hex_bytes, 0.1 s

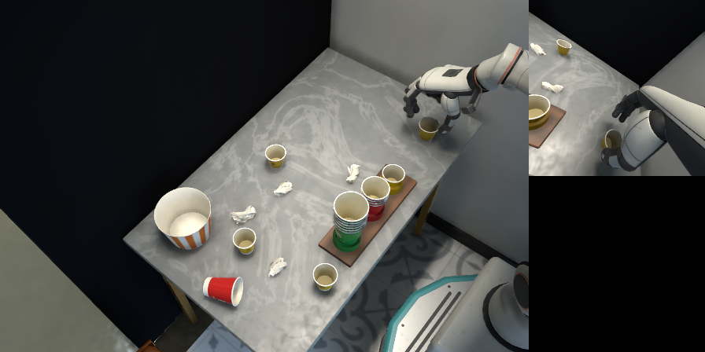R 365 1049 886, -2 100 0, -69 -1 73, 73, tips 21 20 177, 34 113 178, 9 114 178, -14 57 94, -31 56 84. Base. Camera 1152, -6 82 57, 100 7 0

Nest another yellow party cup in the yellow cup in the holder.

7A68198388007FB85976D800800800800800800800800800800800800800800800800800800
